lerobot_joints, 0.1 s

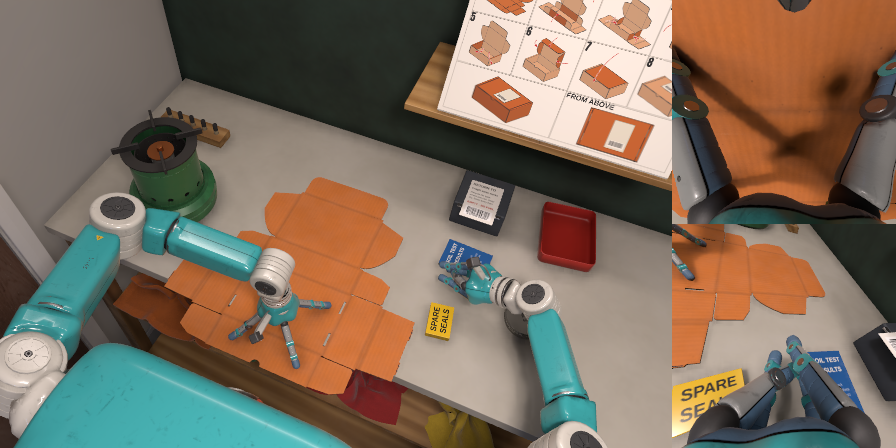R joints 53 49 -50 66 128 -50 46, 610 -201 932, 30 83 -47, 75 -51 -42, 0, tips 0 20 113, 13 0 130, 0 24 131, -13 0 130. L joints 74 34 -82 103 75 -79 38, 400 86 847, 2 -1 -100, -69 73 -2, 126, tips 0 105 99, 104 0 100, 0 -104 100, -105 0 99. Torso joints 454. Base. Camera -75 -228 1945, 56 23 -80, 39 -92 1
{"right_j1.pos": 52.7, "right_j2.pos": 48.7, "right_j3.pos": -49.9, "right_j4.pos": 66.4, "right_j5.pos": 127.5, "right_j6.pos": -50.2, "right_j7.pos": 46.3, "right_grip.pos": 0, "right_thumb_x.pos": 0.0, "right_thumb_y.pos": 19.9, "right_thumb_z.pos": 113.2, "right_index_x.pos": 13.1, "right_index_y.pos": 0.0, "right_index_z.pos": 129.8, "right_middle_x.pos": 0.0, "right_middle_y.pos": 24.3, "right_middle_z.pos": 130.8, "right_ring_x.pos": -13.1, "right_ring_y.pos": 0.0, "right_ring_z.pos": 129.8, "left_j1.pos": 74.2, "left_j2.pos": 34.5, "left_j3.pos": -82.1, "left_j4.pos": 103.3, "left_j5.pos": 75.4, "left_j6.pos": -78.6, "left_j7.pos": 38.0, "left_grip.pos": 100, "left_thumb_x.pos": 0.0, "left_thumb_y.pos": 105.0, "left_thumb_z.pos": 98.8, "left_index_x.pos": 104.1, "left_index_y.pos": 0.0, "left_index_z.pos": 100.1, "left_middle_x.pos": 0.0, "left_middle_y.pos": -104.5, "left_middle_z.pos": 99.7, "left_ring_x.pos": -105.0, "left_ring_y.pos": 0.0, "left_ring_z.pos": 99.0, "t1.pos": 454.1, "forward.pos": 0.0, "left.pos": 0.0, "turn_left.pos": 0.0}

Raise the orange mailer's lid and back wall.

{"right_j1.pos": 51.9, "right_j2.pos": 47.5, "right_j3.pos": -49.2, "right_j4.pos": 64.6, "right_j5.pos": 127.7, "right_j6.pos": -50.7, "right_j7.pos": 44.1, "right_grip.pos": 0, "right_thumb_x.pos": 0.0, "right_thumb_y.pos": 22.1, "right_thumb_z.pos": 111.2, "right_index_x.pos": 18.2, "right_index_y.pos": 0.0, "right_index_z.pos": 130.9, "right_middle_x.pos": 0.0, "right_middle_y.pos": 21.5, "right_middle_z.pos": 130.4, "right_ring_x.pos": -18.2, "right_ring_y.pos": 0.0, "right_ring_z.pos": 130.9, "left_j1.pos": 73.8, "left_j2.pos": 32.6, "left_j3.pos": -82.7, "left_j4.pos": 103.9, "left_j5.pos": 75.1, "left_j6.pos": -78.8, "left_j7.pos": 38.3, "left_grip.pos": 100, "left_thumb_x.pos": 0.0, "left_thumb_y.pos": 104.8, "left_thumb_z.pos": 99.0, "left_index_x.pos": 105.7, "left_index_y.pos": 0.0, "left_index_z.pos": 98.3, "left_middle_x.pos": 0.0, "left_middle_y.pos": -105.5, "left_middle_z.pos": 98.5, "left_ring_x.pos": -105.2, "left_ring_y.pos": 0.0, "left_ring_z.pos": 98.0, "t1.pos": 453.7, "forward.pos": 0.1, "left.pos": 0.0, "turn_left.pos": 0.0}
